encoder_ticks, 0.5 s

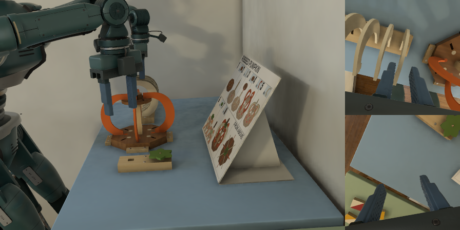R joints 97 70 -89 101 -86 97 -105, 440 -377 229, 0 0 -100, 70 71 1, 58. L joints 113 45 -117 104 -75 77 57, 448 211 187, -3 0 -100, 7 -100 0, 24. Torso joints 406. Base. Camera 558 -1210 455, 0 96 -29, 100 -1 -6
3154,2844,1037,3192,1070,3152,859,58,3332,2561,714,3236,1193,2925,2700,24,406,0,0,2048

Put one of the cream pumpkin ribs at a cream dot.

3154,2844,1037,3192,1070,3152,859,58,3275,2561,695,3233,1141,2876,2670,24,406,0,0,2048
